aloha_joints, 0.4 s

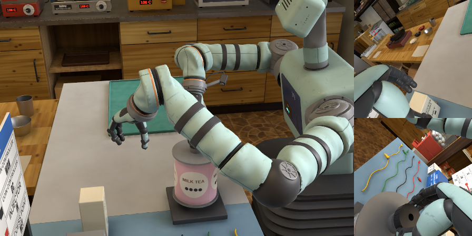R joints 101 24 -55 97 109 -85 37, 411 148 225, 1 0 -100, 16 99 0, 36, tips 13 15 104, 19 63 105, 3 64 105. L joints 78 70 -30 90 124 -100 42, 570 253 281, -8 -15 -99, -87 50 0, 50, tips 13 -8 105, 18 -71 106, 4 -70 106. Torso joints 192. Base. Camera 501 1094 776, -4 -89 -46, -100 5 -1
[1.355, 1.215, -0.519, 1.570, 2.164, -1.751, 0.733, 0.62, 0.013, -0.008, 0.105, 0.018, -0.071, 0.106, 0.004, -0.070, 0.106, 1.755, 0.420, -0.963, 1.685, 1.910, -1.484, 0.649, 0.45, 0.013, 0.015, 0.104, 0.019, 0.063, 0.105, 0.003, 0.064, 0.105, 0.192, 0.000, 0.000, 0.000]

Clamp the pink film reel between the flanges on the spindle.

[1.358, 1.214, -0.520, 1.567, 2.164, -1.753, 0.733, 0.63, 0.013, -0.008, 0.105, 0.018, -0.071, 0.106, 0.004, -0.070, 0.106, 2.065, 0.424, -1.256, 1.793, 1.759, -1.664, 1.860, 0.26, 0.014, 0.034, 0.100, 0.018, 0.049, 0.102, 0.004, 0.055, 0.103, 0.191, 0.000, 0.000, 0.000]
